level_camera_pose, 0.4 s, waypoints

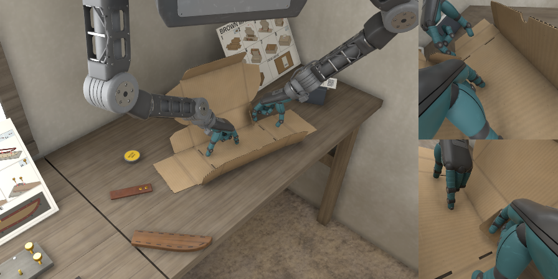R 217 918 1189, -11 99 -8, -95 -8 30, 45, tips 15 6 121, 16 88 123, 6 43 74, -10 40 66. L 58 954 1086, 0 100 0, -84 0 -53, 73, tips 15 14 122, 15 -106 123, 6 -43 74, -10 -40 66. Base. Camera 966, 1 65 76, 100 -1 0
R554730547489599492405492530045t500500500i500500500m500500500r500500500 L514739521500600500416500447073t500500500i500500500m500500500r500500500 B500500500

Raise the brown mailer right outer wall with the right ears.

R565723554487599491406491533057t501492503i500508503 L514741521499600500415500447058t500486504i501513503r499500500
